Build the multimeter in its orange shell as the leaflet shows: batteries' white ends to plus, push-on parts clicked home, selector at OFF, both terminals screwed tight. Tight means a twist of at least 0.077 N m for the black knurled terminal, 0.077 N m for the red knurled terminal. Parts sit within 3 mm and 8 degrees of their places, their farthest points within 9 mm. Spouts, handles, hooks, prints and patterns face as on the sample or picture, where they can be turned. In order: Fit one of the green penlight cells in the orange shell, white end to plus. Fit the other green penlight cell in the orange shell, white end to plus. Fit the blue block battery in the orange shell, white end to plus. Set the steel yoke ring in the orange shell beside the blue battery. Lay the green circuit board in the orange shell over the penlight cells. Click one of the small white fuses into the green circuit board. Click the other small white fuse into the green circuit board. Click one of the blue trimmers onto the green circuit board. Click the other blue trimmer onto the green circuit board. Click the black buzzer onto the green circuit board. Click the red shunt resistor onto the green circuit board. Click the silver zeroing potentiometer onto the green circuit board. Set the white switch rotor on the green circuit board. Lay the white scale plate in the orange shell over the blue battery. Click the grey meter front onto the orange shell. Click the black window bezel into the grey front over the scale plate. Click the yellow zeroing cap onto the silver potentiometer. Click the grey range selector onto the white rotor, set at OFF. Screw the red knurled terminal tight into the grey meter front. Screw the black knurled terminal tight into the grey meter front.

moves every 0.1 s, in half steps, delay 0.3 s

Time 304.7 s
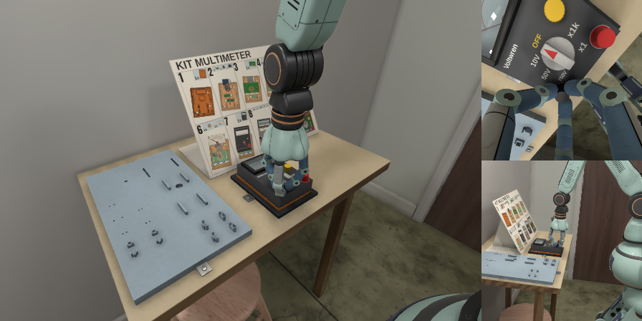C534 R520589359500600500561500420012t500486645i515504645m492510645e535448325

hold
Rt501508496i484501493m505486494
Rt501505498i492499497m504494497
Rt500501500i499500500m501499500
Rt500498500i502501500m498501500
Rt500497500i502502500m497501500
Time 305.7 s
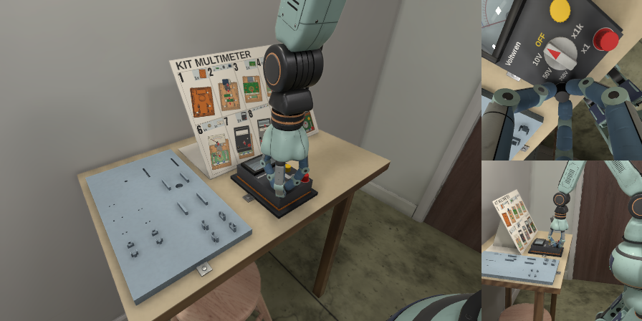C534 R520590359500600500566500425017t500484646i517505645m489511646e535448325

R500472500t500498501i500503501m496499501
R502474499m496499501
R500480500m497499501
Rt500499500i500501500
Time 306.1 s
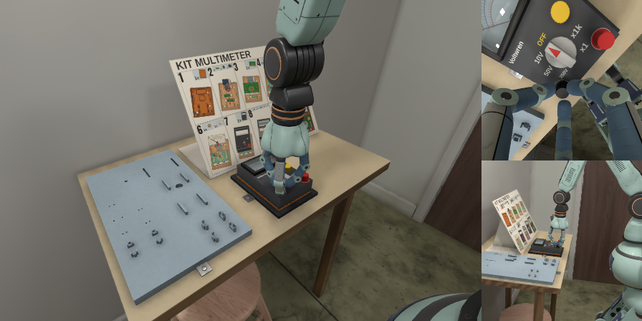C534 R520587359500600500566500425019t500483646i516507645m487511646e536447324

hold
R500500500m499500500
hold
R501494497t500489501i510506501m490505500
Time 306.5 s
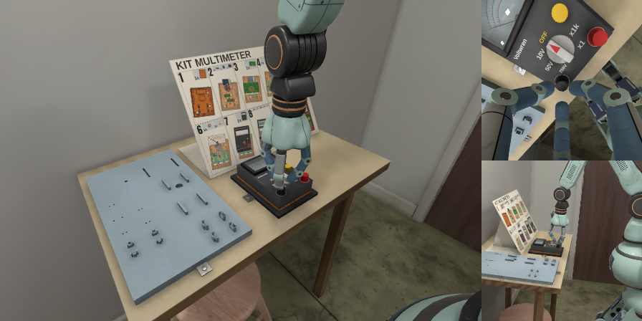C534 R520583359500600500566500425022t500481646i516509646m484510647e537444321

R502482495t500477501i520512501m480511500
R506464487t500467500i529517500m471517500
R512446474t500464500i533519500m467519500
R516436467t500467499i530518499m470518499
R516442467i520512499
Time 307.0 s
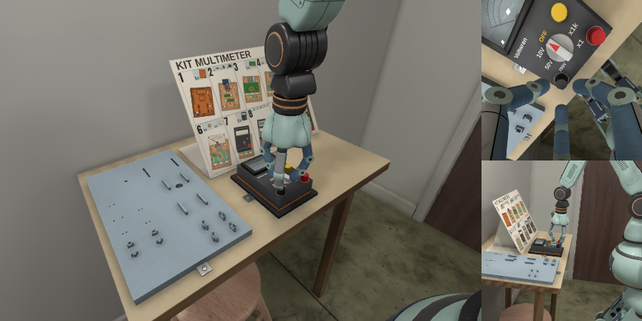C534 R521582359500600500566500425041t500470647i524514647m476514647e538443320

R512458474m490506499
R507476485
R504488492
hold
